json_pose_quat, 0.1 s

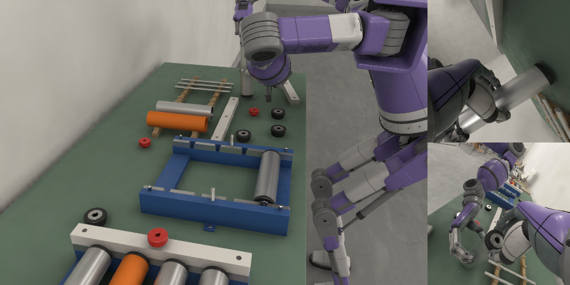R 454 -119 998, -8 15 -98, 2 99 15, 38, tips 16 21 124, 24 75 125, 6 73 124, -10 43 55. L 439 -105 901, 86 -49 -15, 51 86 10, 42, tips 16 -16 125, 21 -73 125, 4 -73 125, -12 -73 121. Base. Camera 299 1169 1345, 18 -84 -51, -98 -21 1
{"right": {"position": [0.454, -0.119, 0.998], "rotation": [0.040, -0.004, -0.996, -0.078], "gripper": 0.038, "thumb": [0.016, 0.021, 0.124], "index": [0.024, 0.075, 0.125], "middle": [0.006, 0.073, 0.124], "ring": [-0.010, 0.043, 0.055]}, "left": {"position": [0.439, -0.105, 0.901], "rotation": [0.638, 0.233, 0.722, -0.135], "gripper": 0.042, "thumb": [0.016, -0.016, 0.125], "index": [0.021, -0.073, 0.125], "middle": [0.004, -0.073, 0.125], "ring": [-0.012, -0.073, 0.121]}, "base": [0.000, 0.000, 0.000]}

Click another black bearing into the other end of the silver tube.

{"right": {"position": [0.453, -0.121, 0.996], "rotation": [0.044, -0.003, -0.996, -0.073], "gripper": 0.024, "thumb": [0.020, 0.062, 0.108], "index": [0.021, 0.051, 0.119], "middle": [0.005, 0.054, 0.118], "ring": [-0.010, 0.042, 0.056]}, "left": {"position": [0.439, -0.106, 0.902], "rotation": [0.637, 0.234, 0.722, -0.135], "gripper": 0.027, "thumb": [0.014, -0.041, 0.119], "index": [0.021, -0.060, 0.123], "middle": [0.005, -0.067, 0.123], "ring": [-0.012, -0.070, 0.121]}}
